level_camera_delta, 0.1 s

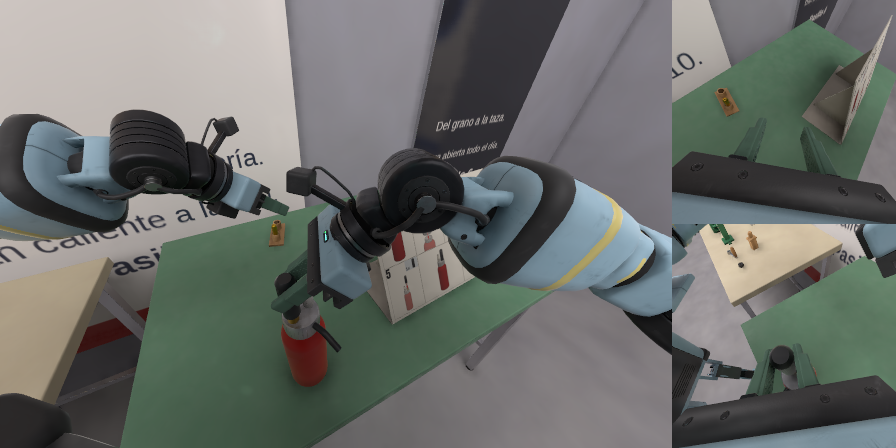R -69 252 184, -71 71 -7, -10 0 100, 25. L -127 236 377, 41 70 59, 82 0 -57, 48. Base. Head 12 37. Camera 524, 0 60 80, 100 0 0

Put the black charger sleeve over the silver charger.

R500504500500500500491 B500500500 E499500
